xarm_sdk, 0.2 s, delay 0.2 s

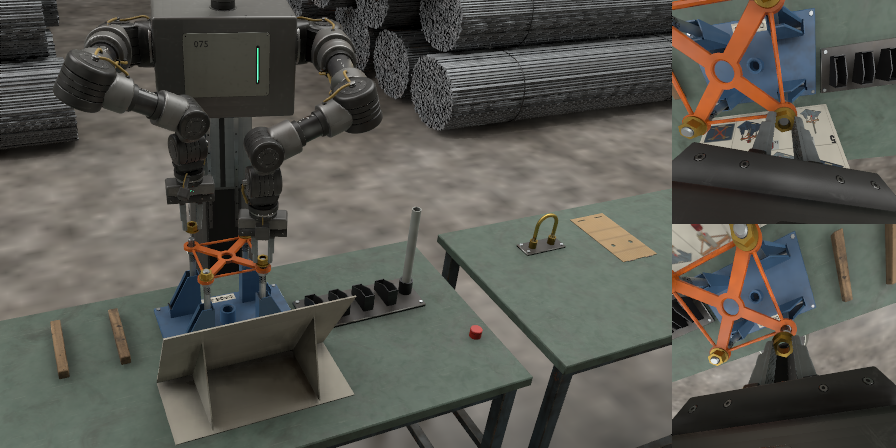R 383 -116 278, 0 0 -100, 3 -100 0, 23. L 496 41 244, 0 0 -100, 18 98 0, 23. Base. Camera 1871 -168 1230, -81 23 -54, 23 97 7
right.set_servo_cartesian([383.1, -116.5, 277.6, -179.9, -0.2, 1.5])
right.set_gripper_position(181)
left.set_servo_cartesian([496.4, 41.0, 244.0, 179.8, -0.2, 169.8])
left.set_gripper_position(180)
base.move(0.0, 0.0, 0.0)

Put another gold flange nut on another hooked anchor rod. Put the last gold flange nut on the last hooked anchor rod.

right.set_servo_cartesian([381.9, -118.1, 254.1, -179.9, -0.2, 1.5])
right.set_gripper_position(2)
left.set_servo_cartesian([496.2, 40.9, 242.1, 180.0, -0.2, 169.7])
left.set_gripper_position(0)
base.move(-0.1, 0.0, 0.0)
